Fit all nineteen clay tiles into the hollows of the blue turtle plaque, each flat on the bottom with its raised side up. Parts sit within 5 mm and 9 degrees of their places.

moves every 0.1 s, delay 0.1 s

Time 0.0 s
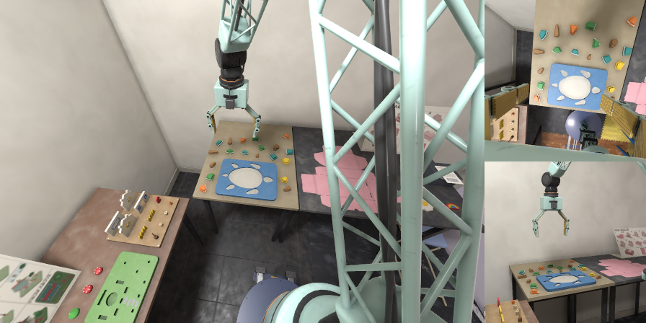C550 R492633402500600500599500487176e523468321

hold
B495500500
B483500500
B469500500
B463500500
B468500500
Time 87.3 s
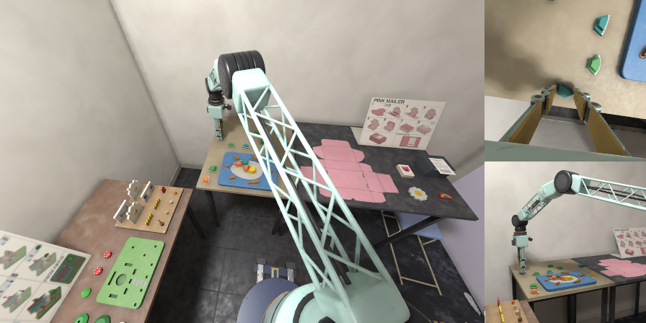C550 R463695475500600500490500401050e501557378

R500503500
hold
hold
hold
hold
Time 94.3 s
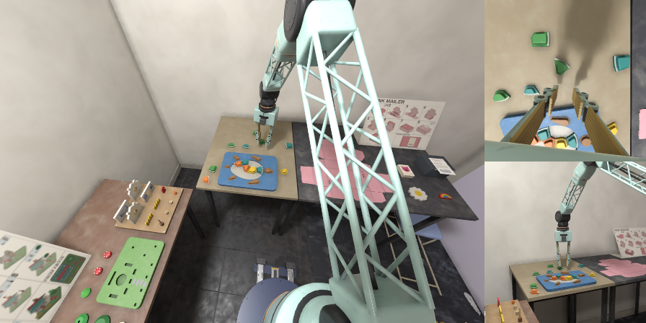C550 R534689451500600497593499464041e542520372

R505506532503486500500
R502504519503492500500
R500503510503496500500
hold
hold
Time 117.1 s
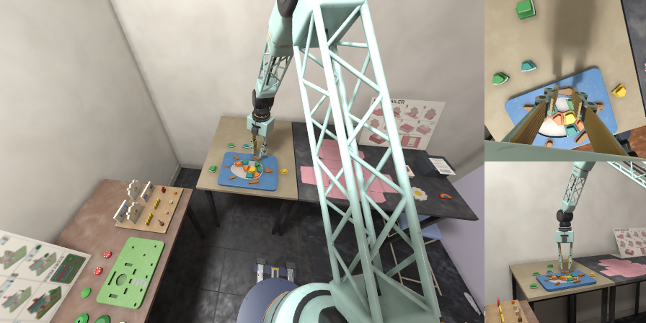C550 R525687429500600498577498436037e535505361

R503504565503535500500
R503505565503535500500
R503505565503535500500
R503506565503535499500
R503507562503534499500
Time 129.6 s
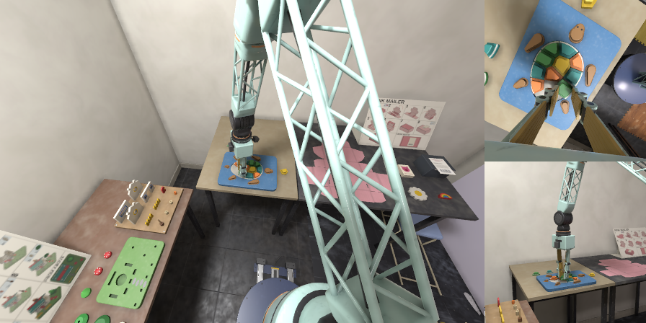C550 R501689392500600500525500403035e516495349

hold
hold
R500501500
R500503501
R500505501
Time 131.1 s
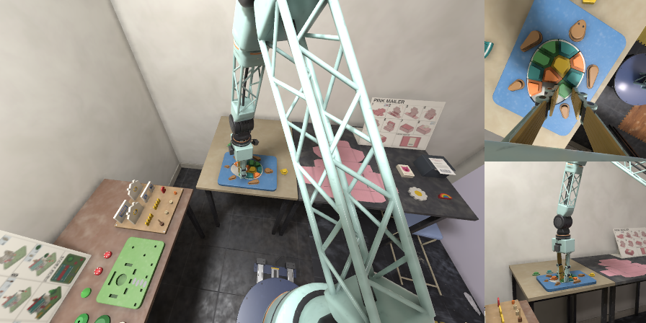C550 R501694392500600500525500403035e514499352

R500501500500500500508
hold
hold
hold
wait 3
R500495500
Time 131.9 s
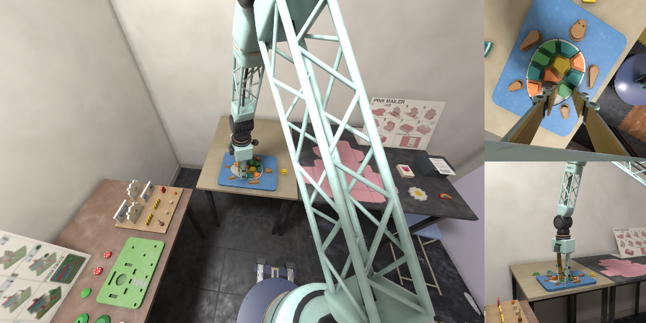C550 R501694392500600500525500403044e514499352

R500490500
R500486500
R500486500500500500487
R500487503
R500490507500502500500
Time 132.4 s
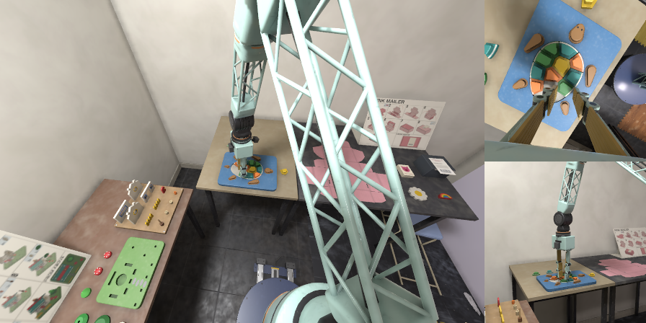C550 R501689392500600500525500403040e515496349

R501496520499505500500
R503500533499507500500
R504502546500510500500
R504502554501512500500
R504503558501513500500
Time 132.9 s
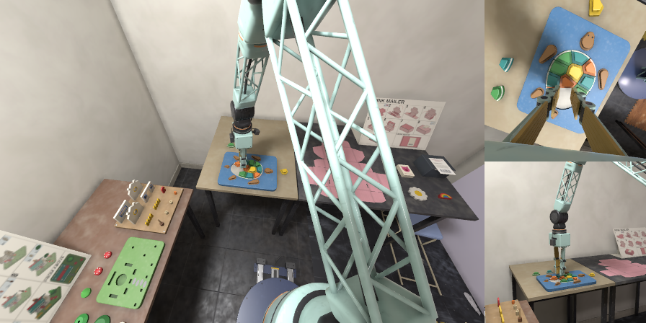C550 R502687407500600499513499401031e518498352

R504504559501513500500
R504505559502513500500
R504505559502513500500
R504506556503513500500
R504507552503512500500
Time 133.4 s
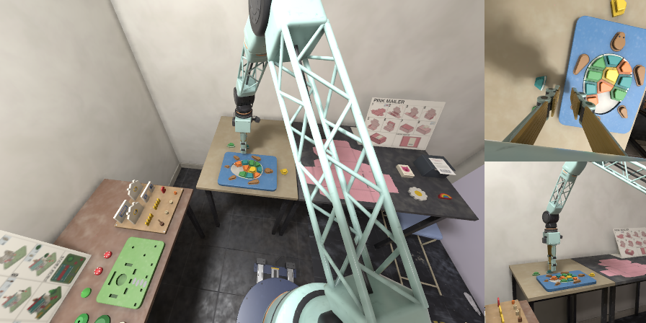C550 R504689438501600497490497401031e522513364

R503506541503509500500
R502506531503507500500
R501504518
R500502509503502501500
R500501503
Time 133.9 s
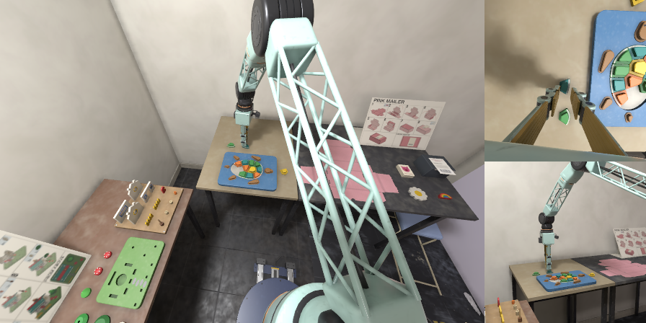C550 R505691454501600498477498403031e524525372

hold
hold
R500505500
R501509500
R501513500
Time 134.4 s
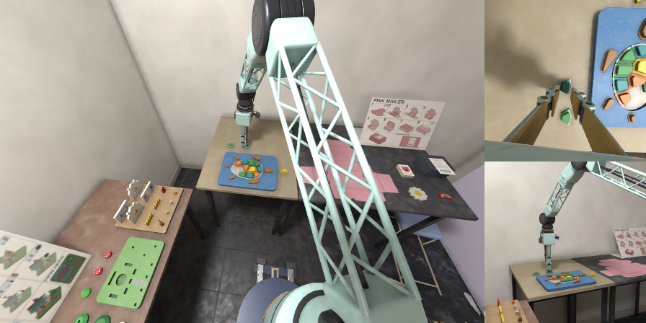C550 R505693455500600500476500403031e524525372

R501511500
R500508500
R500505500500500500485
R500502500
hold
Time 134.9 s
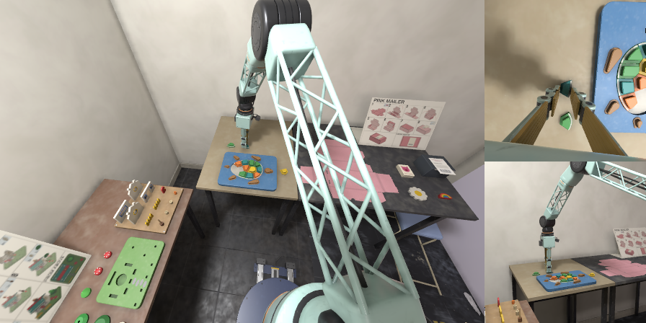C550 R505697455500600500476500403031e524528374

hold
hold
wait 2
R500495500
R499490499
R499485496500501500500
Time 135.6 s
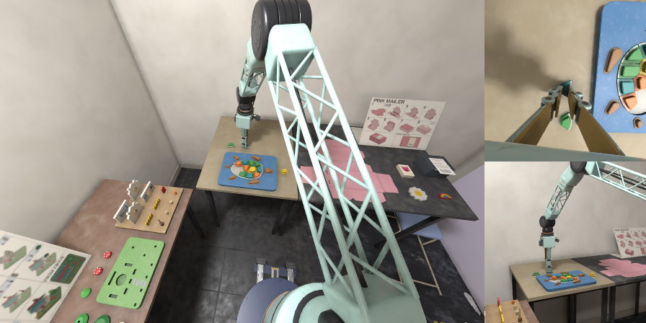C550 R505697455500600500476500403017e524528373

R498484491500503499500
R495485478500506499500
R490488464499508500500
R486491449499511500500
R484492440499514500500
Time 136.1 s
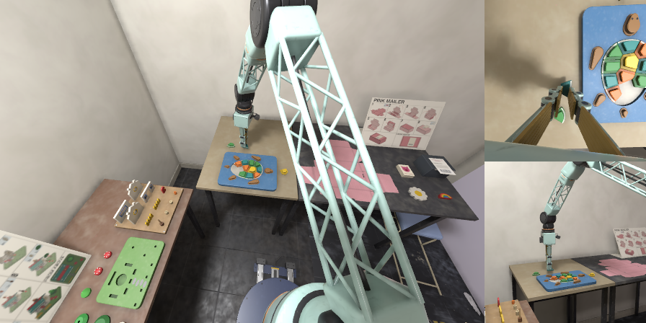C550 R503690446500600501469501405017e522518368

R483494435499515500500
R483496435498516500500
R484500437498515500500
R485503442497513500500
R489505453497510500500
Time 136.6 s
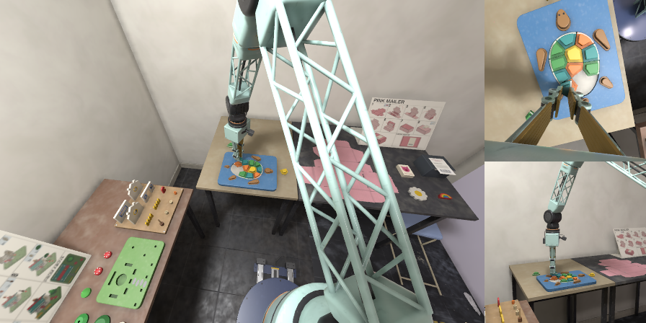C550 R495687414500600502445502417017e515502354

R491505466497508500500
R495504480497505500500
R497503491
R499502497498501500500
hold
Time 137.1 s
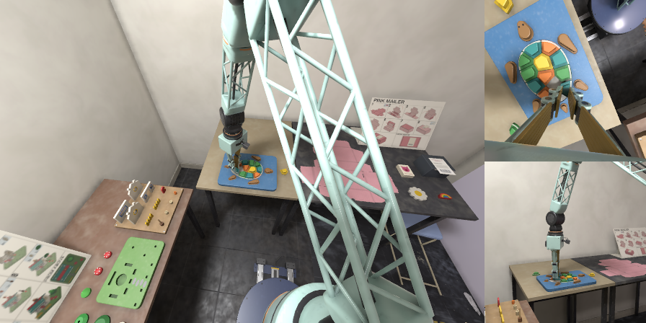C550 R491689398500600501435501424017e510498349

hold
hold
R500501500
R500503500
R500505500
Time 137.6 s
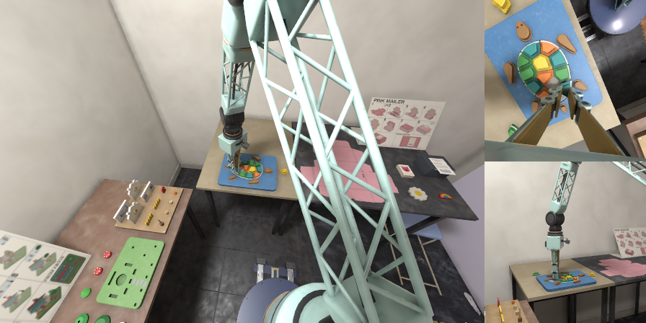C550 R491689398500600500434500424017e510499350

R500506500
R500505500
R500504500
R500504500
R500504500
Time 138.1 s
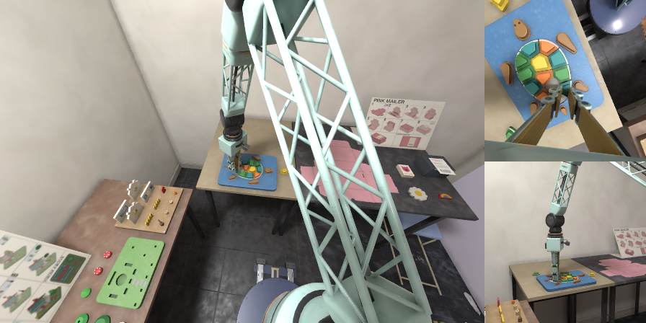C550 R491692398500600500434500424017e509501351

R500504500
R500504500
R500504500
R500503500
R500502500500500500507
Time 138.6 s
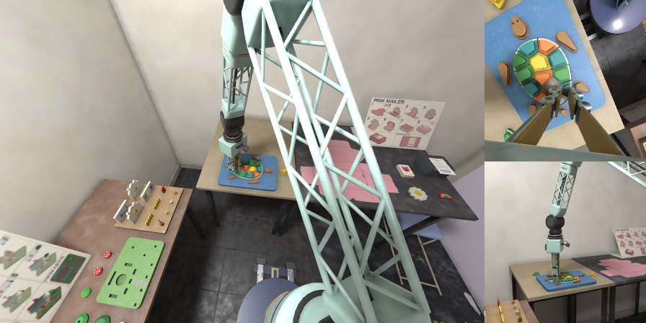C550 R491694398500600500434500424017e509502352

hold
hold
hold
hold
hold
R500495500
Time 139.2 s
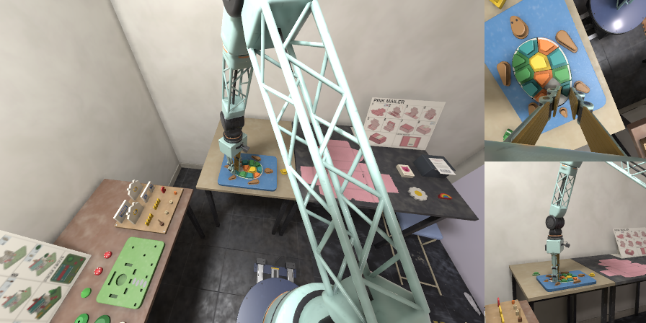C550 R491695398500600500434500424025e509503353

R500491500
R501486500
R500485500500500500512
R500486501500498500500
R499490503500494500500
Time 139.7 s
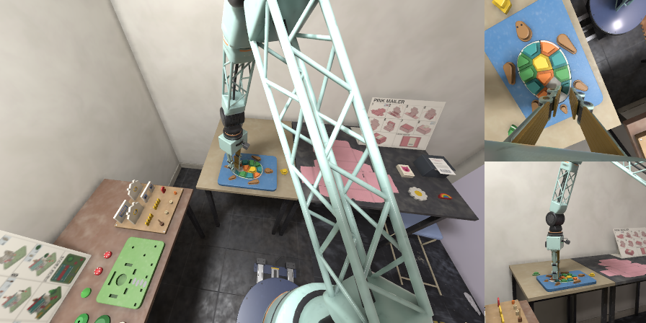C550 R491689398500600500435500424025e510499350

R499495509500485500500
R498498514500476500500
R497500519500467500500
R497501522500461500500
R497500524500459500500
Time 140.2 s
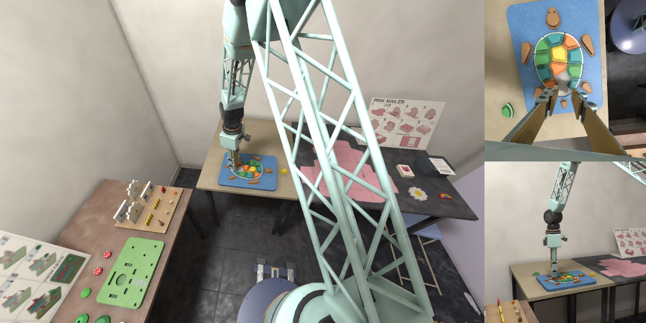C550 R490687404500600500470500405037e511499350

R497500524500459500500
R496500523501459500500
R497500522501459500500
R497501523501459500500
R497500523501460501500
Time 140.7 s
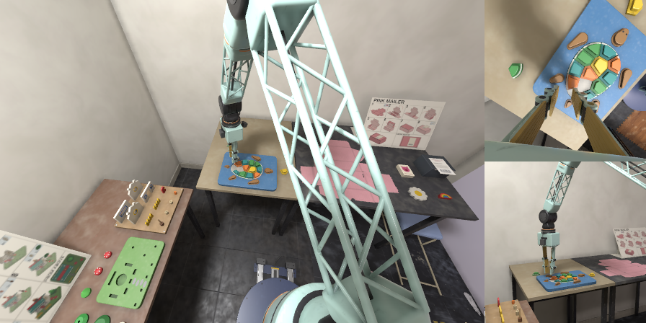C550 R488687416500600499543499410037e511504354

R496500523501460501500
R497500523501459500500
R496501523501459500500
R497500523501460500500
R497500523501460501500
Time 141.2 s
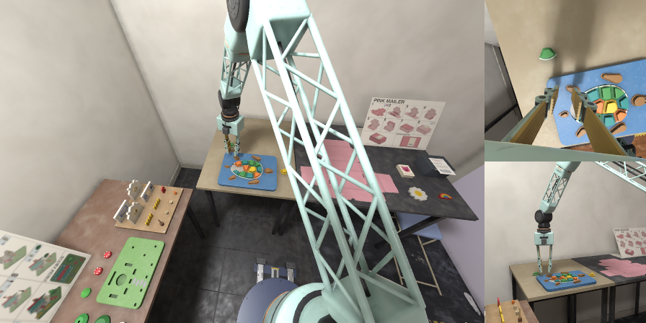C550 R486687428500600499592499462037e511510359

R496501523501459501500
R496502523501459500500
R497502522501459500500
R497504522501460500500
R497504523501459501500
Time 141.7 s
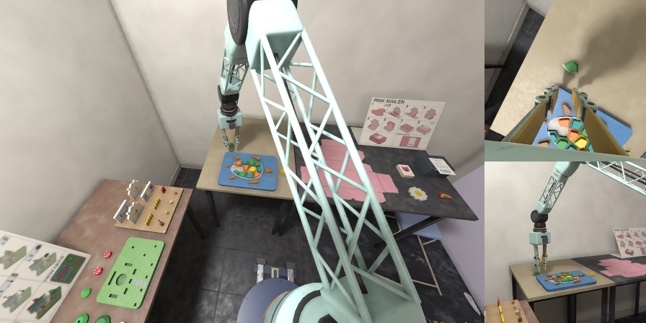C550 R485688440500600499594500535037e511517363

R496504524501458501500
R497505524501459500500
R497506523502460500500
R497505520502465501500
R498505516501472501500
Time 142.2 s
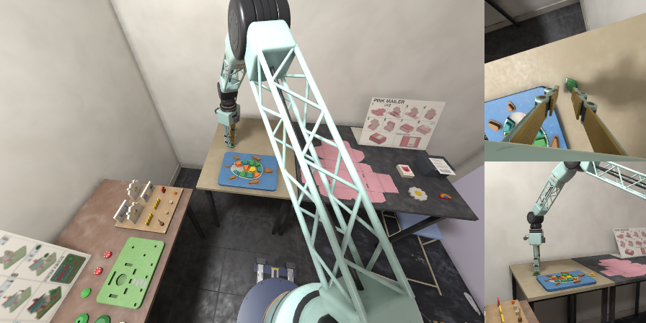C550 R483690452500600499546501589037e510526369

R498504511501481500500
R499504506501490500500
R500502502501496500500
hold
hold
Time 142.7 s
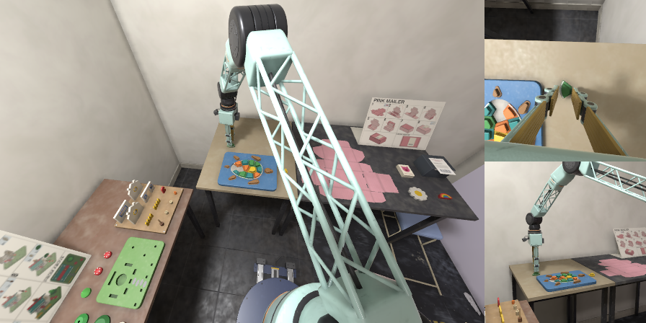C550 R482692456500600499523501597037e510531371

hold
hold
R499504501
R500509501500499500500
R500512500
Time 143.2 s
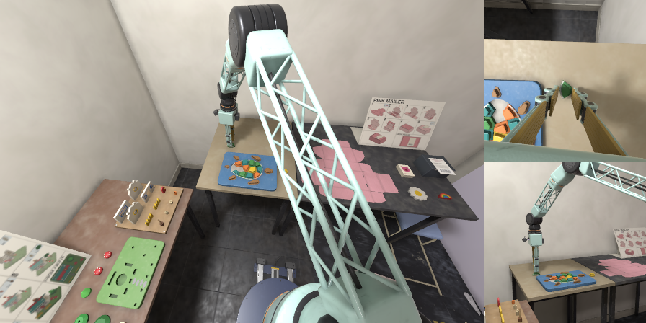C550 R482693456500600500523500597037e510531371

R500511500
R500508500
R500507500501500500485
hold
hold
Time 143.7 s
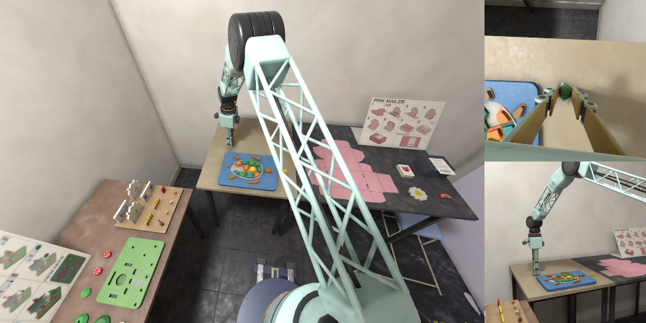C550 R482697456500600500522500598036e510534372

hold
R500499500
R500495500
R500489500
R500485498500502500500
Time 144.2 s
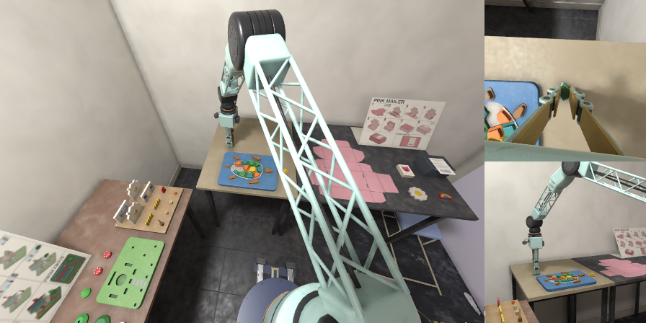C550 R482696456500600500522500598023e510533372

R501484494499506500500
R502485484499514500500
R504487474500523500500
R504491463500533500500
R505493457499539500500
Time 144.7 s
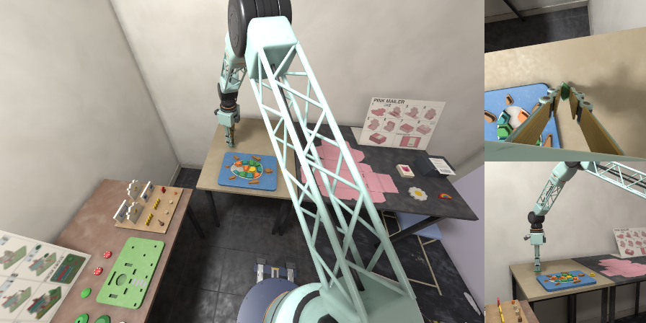C550 R483689450500600501541500591023e510524368

R506495454499541500500
R506496454498541500500
R505497454498540500500
R505499455498540500500
R505501456498539500500
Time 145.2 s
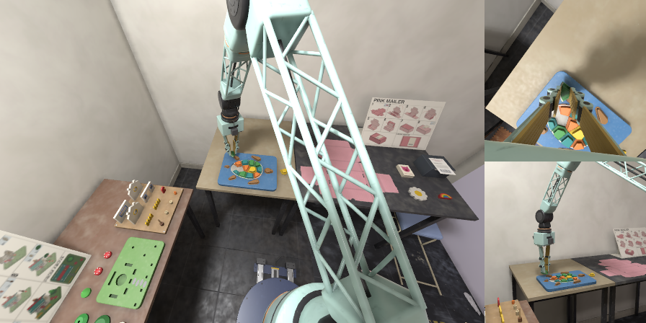C550 R486687425499600502594500535023e511509358

R505504459498537500500
R504505466497531500500
R503505474497524500500
R502504485498514499500
R501503492498507499500
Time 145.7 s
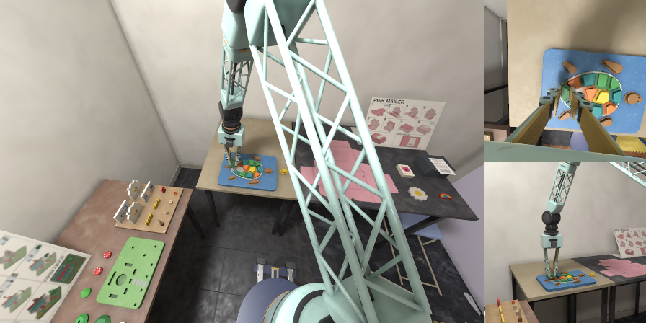C550 R489689407499600501598501479023e510501352

R500501497
hold
hold
hold
R500502500
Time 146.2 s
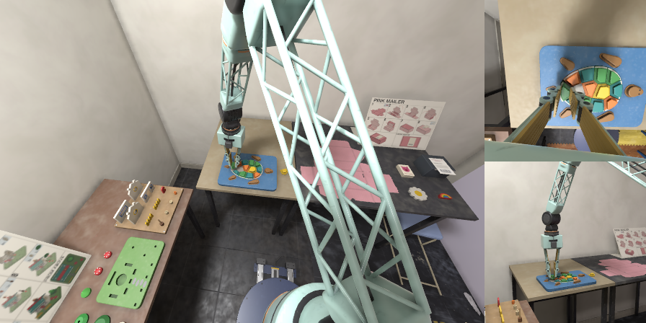C550 R489689406500600500597500476023e509501352

R500504500500499500500
R501505500
R501505500
R500505500
R499505500
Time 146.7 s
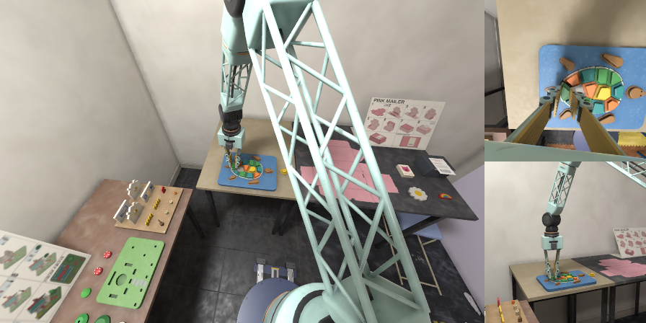C550 R489691406500600500597500477023e509503353

R500504500
R500504500
R500504500
R500504500
R500503500
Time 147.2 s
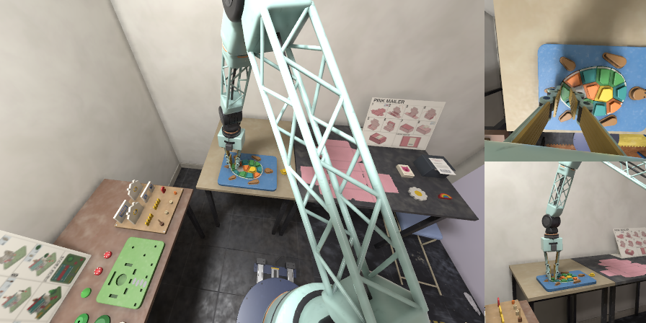C550 R489694406500600500597500477023e509505354

R500503500501500500505
hold
hold
hold
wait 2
R500495500
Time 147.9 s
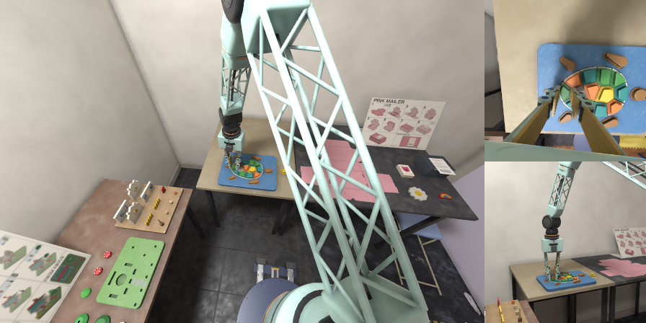C550 R489695406500600500597500477028e508505354

R500491500
R500486500
R501485500500500500512
R503487500
R508490499499498500500
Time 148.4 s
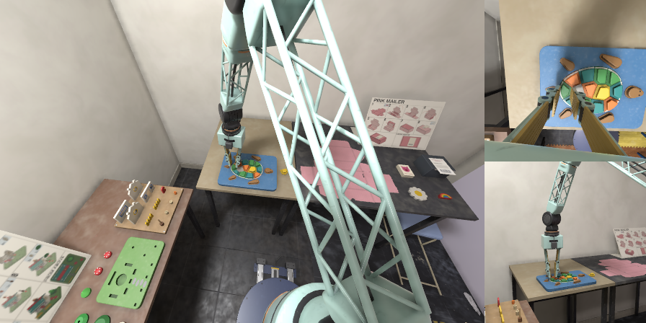C550 R489689406500600501597500477028e509501352

R519495499499496500500
R532498498500493500500
R546500497500491500500
R554501496499489500500
R558501496499488500500
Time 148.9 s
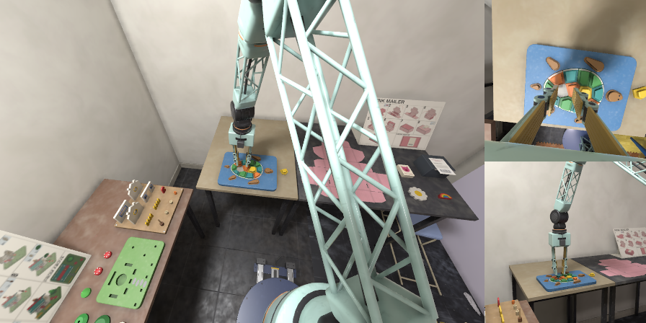C550 R505687405500600500599500488040e518498352

R558502497500488500500
R558502496500488499500
R559503496500488498500
R558504496500488498500
R558505496500488499500
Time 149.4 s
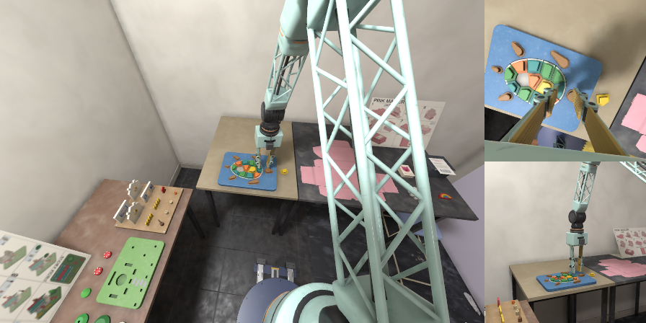C550 R535688403499600500599501511040e539496355

R555506496499489499500
R550506497500490498500
R540505498500492498500
R530504498500494498500
R517503499500496498500
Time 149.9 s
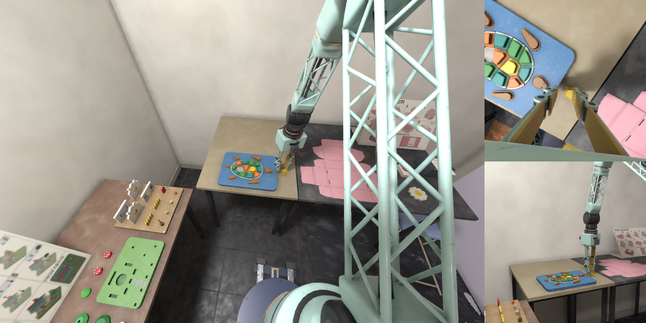C550 R560691401498600500596502528040e559497357

R508502500
hold
hold
hold
R500504500
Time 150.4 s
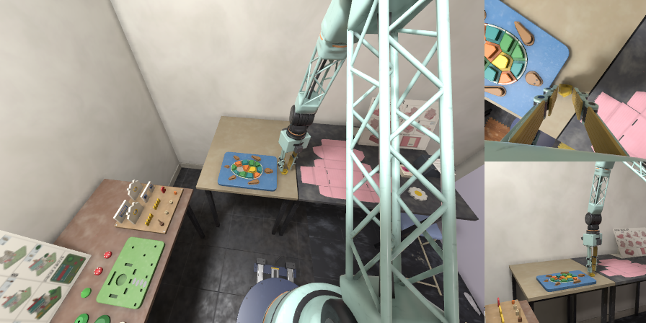C550 R563692401500600500595500531040e562497357

R500509500
R500512500
R500512500
R500508500
R500505500500500500485
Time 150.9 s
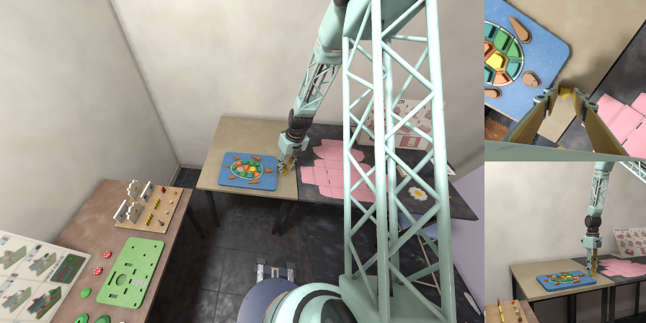C550 R564696401500600500595500531040e562501360

R500502500
hold
hold
R500499500
R500495500
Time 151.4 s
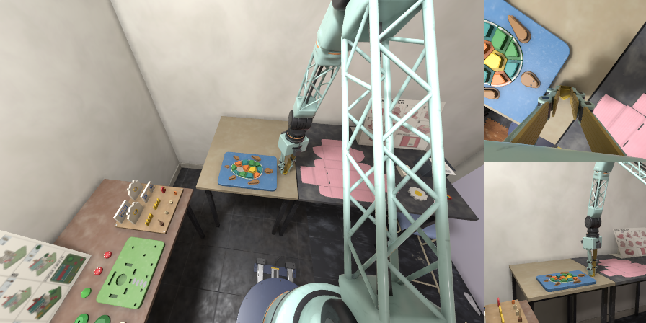C550 R564697401500600500595500531027e562502361

R499489500500501500500
R497485500500502500500
R492484500500506500500
R480486501500514500500
R467488501500523500500
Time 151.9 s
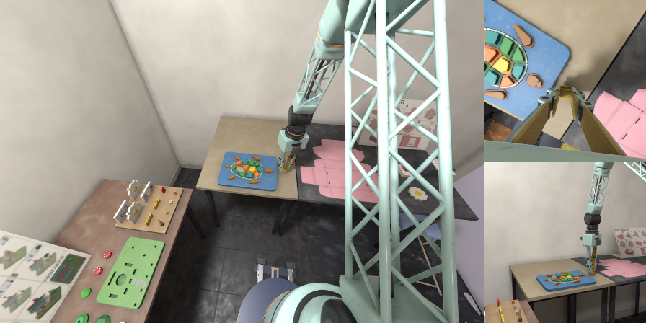C550 R561691401500600500597500524027e561497358

R458491502499530500500
R454494501499533500500
R452496502500534500500
R451497501500535501500
R451497501500535501500
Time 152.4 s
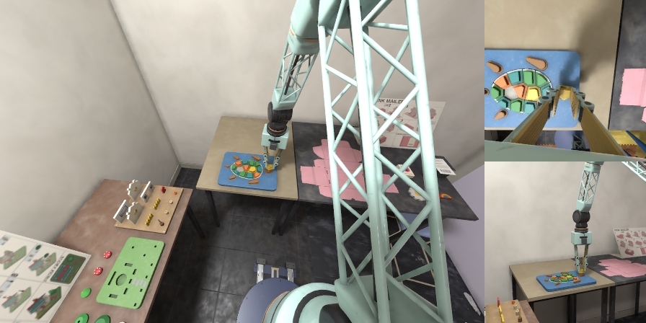C550 R541687402501600500597499475027e545495355

R452499502500535501500
R451499502500535501500
R452501502500535502500
R452504501501534502500
R456505501501532501500
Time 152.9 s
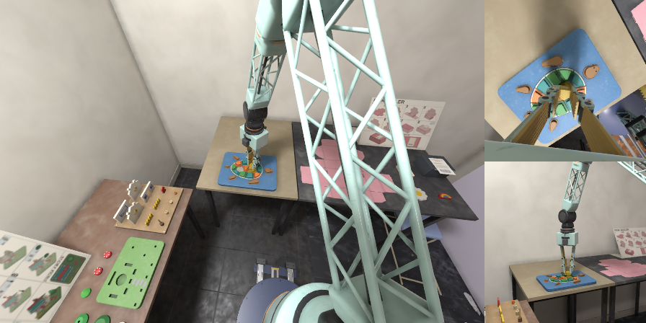C550 R514687403501600500558499419027e527496353

R463505501500526501500
R474504501500519502500
R486503501500511502500
R494501500501505502500
R498501500
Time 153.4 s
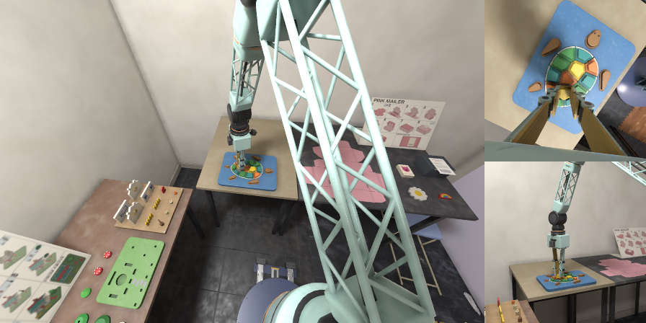C550 R499689403501600500526499403027e515499352

R500500500500500501500
hold
hold
R500501500
R500503500
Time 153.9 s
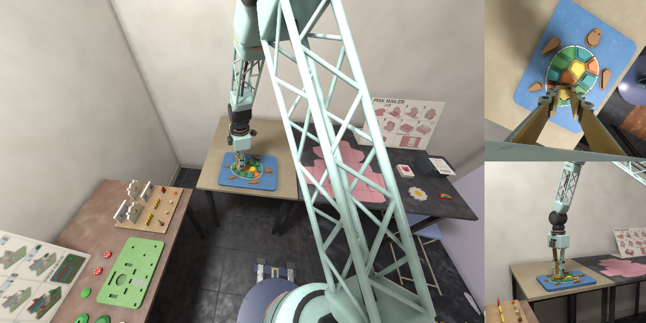C550 R499689403500600500525500403027e516499352

R501505500
R501506500
R500505501
R500504501
R500504500
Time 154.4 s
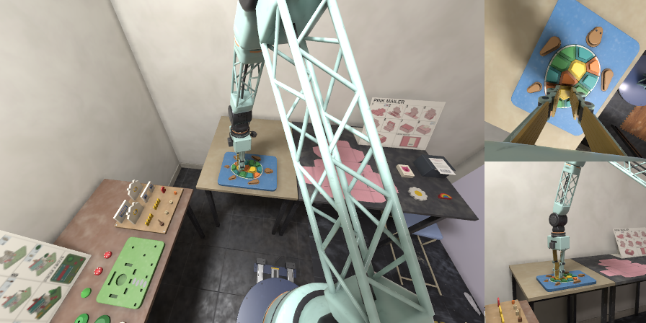C550 R499691403500600500525500403027e515501354

R500504499
R500504500
R500505500
R500505500
hold
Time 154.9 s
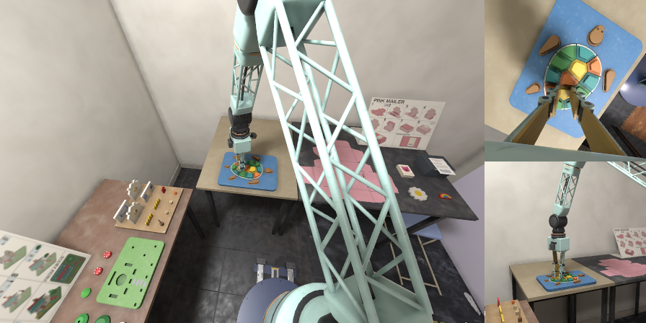C550 R499694403500600500525500403027e515502355

R500501500500500500503
R500501500
hold
hold
hold
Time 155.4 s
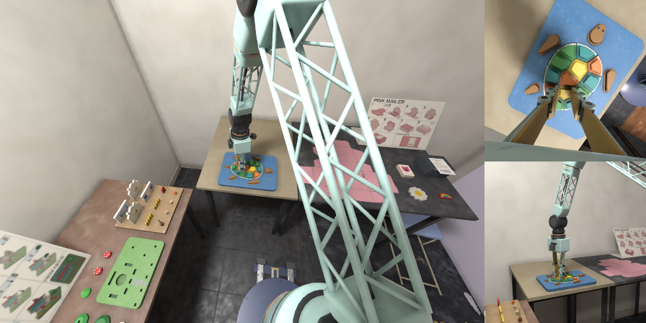C550 R499694403500600500525500403030e515503355

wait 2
R500496500
R500491500
R500486500
R500485500500500500540
R503487501500500500540
R507489501500500500540
